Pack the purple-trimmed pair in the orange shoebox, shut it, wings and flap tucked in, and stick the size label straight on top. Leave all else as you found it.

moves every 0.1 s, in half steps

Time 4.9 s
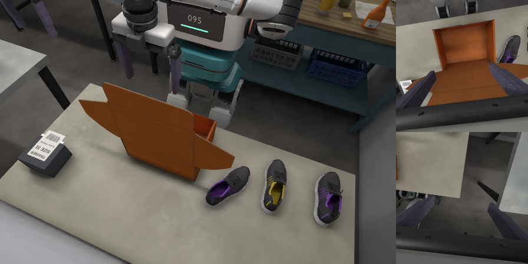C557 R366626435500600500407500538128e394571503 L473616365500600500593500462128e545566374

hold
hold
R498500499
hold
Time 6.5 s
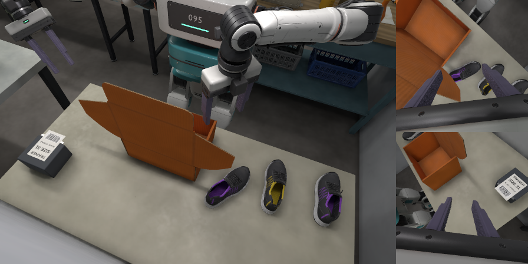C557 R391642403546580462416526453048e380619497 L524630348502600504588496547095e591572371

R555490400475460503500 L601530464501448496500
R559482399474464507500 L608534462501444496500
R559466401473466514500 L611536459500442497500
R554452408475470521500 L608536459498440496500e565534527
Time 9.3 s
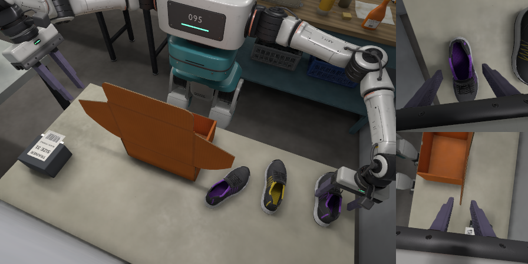C557 R414631367531594487462500407040e388608439 L622696309501600500410500544095e625609382

L501556498
L500544500499500502460
L500526500499500502460
L500508500500500500460
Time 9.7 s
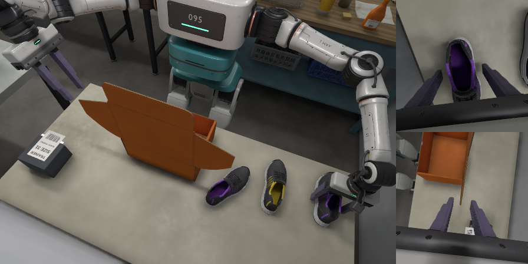C557 R414631367531594487462500407040e388608439 L622704309500600500410500544095e623612380

hold
L500500500500500500460
L500500500500500500460
L500500500500500500490
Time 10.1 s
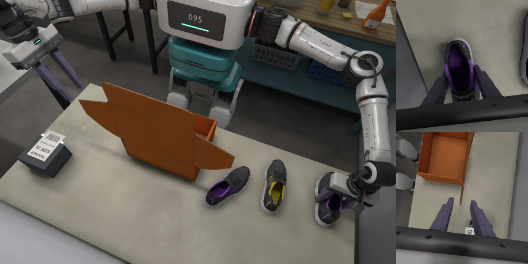C557 R414631368531594487462500407040e388608439 L622704309500600500410500544056e623612380

L500500500500500500490
L500500500500500500490
L500500500500500500490
L500500500500500500490
L500500500500500500490
L500500500500500500490
hold
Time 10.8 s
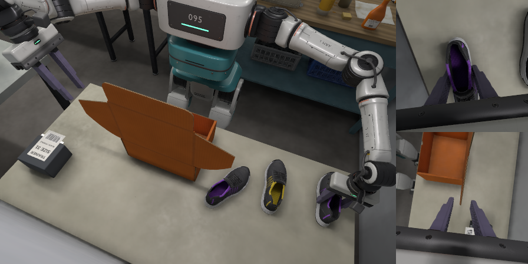C557 R414631367531594487462500407040e388608439 L622704309500600500410500544048e623612380

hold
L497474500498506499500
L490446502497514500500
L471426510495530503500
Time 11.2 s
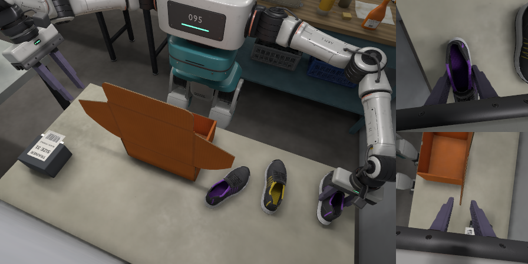C557 R414631367531594487462500407040e388608439 L620697309499600498414500551048e625610382

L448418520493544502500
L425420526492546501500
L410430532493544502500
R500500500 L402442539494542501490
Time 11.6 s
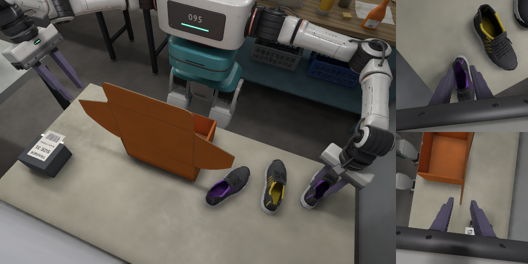C557 R414631368531594487462500407040e388608439 L603680316497600491437505577039e632609391

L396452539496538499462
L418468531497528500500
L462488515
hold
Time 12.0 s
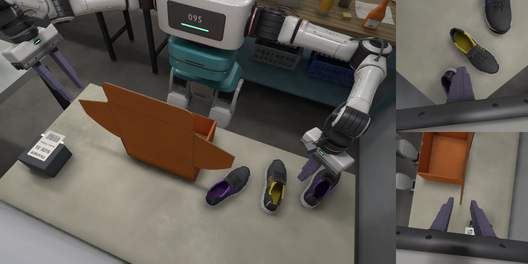C557 R414631368531594487462500407040e388608439 L589674321496599489450508586000e632609392

hold
L526496500503494500540
L557492500504490498540
L582492500507484498540
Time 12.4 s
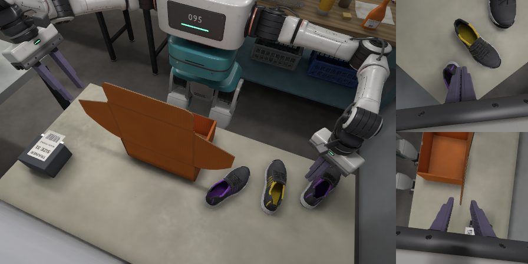C557 R414631368531594487462500407040e388608439 L598673321497600492446505584012e633609393

L596492503510480498540
L587494504510482498540
L572498504508486496540
L547510502508490496533
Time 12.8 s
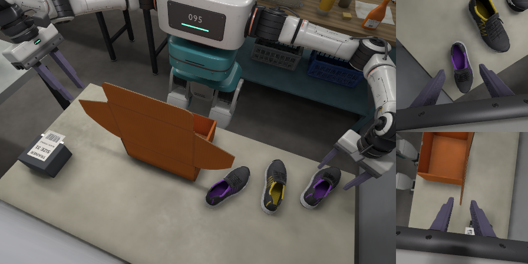C557 R414631368531594487462500407040e388608439 L616672322499600498435501576092e634610395

L526520500505492497500
L511516499
hold
hold
L500500500
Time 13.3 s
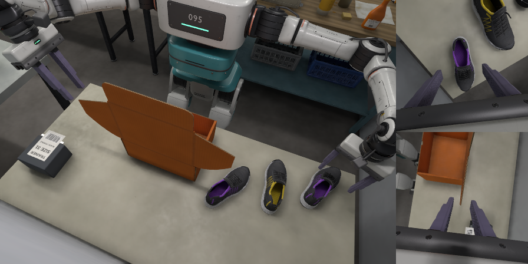C557 R414631368531594487462500407040e388608439 L618675321500600500434500575095e634610395

L500506500
L500528500
L499554502
L498574499
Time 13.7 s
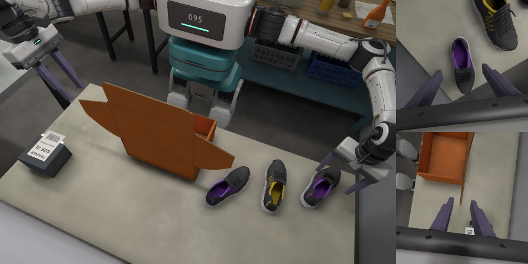C557 R414631368531594487462500407040e388608439 L618679322500600500434500575095e634611395

L498584499
L498580499
L498568499
L500556500
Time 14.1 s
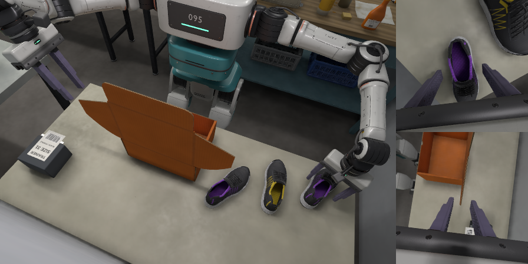C557 R415631367531594487462500407040e388608439 L617698321500600500434500575095e633612392

L500544500499498502460
L499524502499498502460
L500508500500500500460
L500502500500502500460
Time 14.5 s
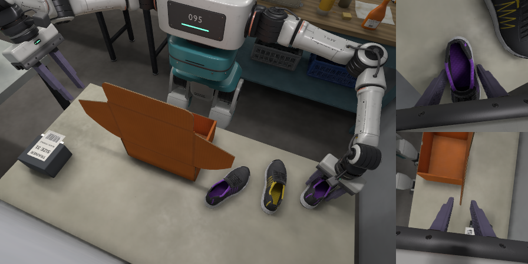C557 R415631367531594487462500407040e388608439 L617704322500600500433500574070e632613391

L498500499500500500460
L500500500500500500490
L500500500500500500490
L500500500500500500490
hold
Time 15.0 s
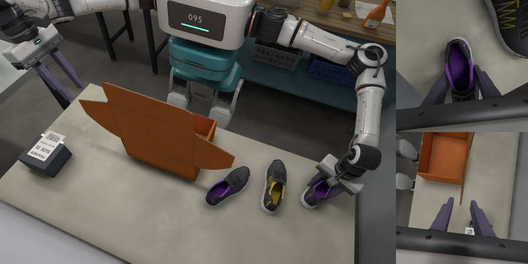C557 R414631368531594487462500407040e388608439 L617705321500600500433500575055e632613391

hold
L500500500500500500490
L500500500500500500490
L500500500500500500490
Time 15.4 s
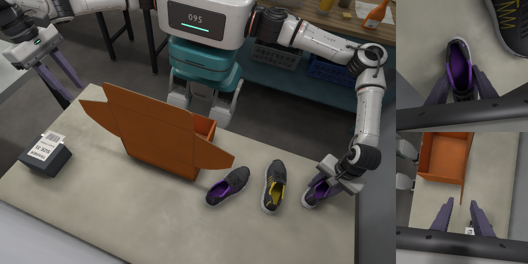C557 R414631368531594487462500407040e388608439 L617705321500600500433500575049e632613391

L500500500500500500490
L500500500500500500490
hold
L500486500
L497462500497502500500
L486438504496508502500
